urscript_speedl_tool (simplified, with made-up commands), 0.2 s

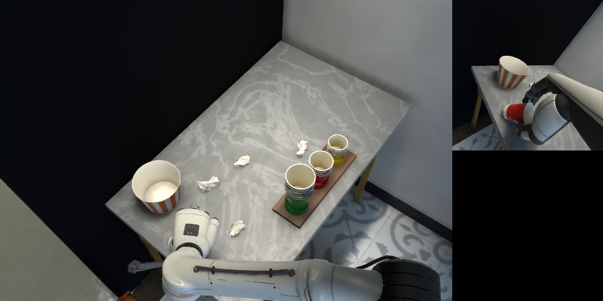R -182 1079 454, -13 98 15, 11 -14 98, 53, tips 21 27 176, 34 101 178, 9 103 178, -14 58 87, -30 57 78. Base. Camera 1152, -6 82 57, 100 7 0

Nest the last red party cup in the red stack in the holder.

speedl(in_tool([0.054, 0.010, -0.009, 0.13, -0.72, -0.10]), a=5)
rq_move(183)
set_thumb([0.000, 0.000, 0.000])
set_index([0.000, 0.000, 0.000])
set_middle([0.000, 0.000, 0.000])
set_ring([0.000, 0.000, 0.000])
set_little([0.000, 0.000, 0.000])
set_base([0.000, 0.000, 0.00])
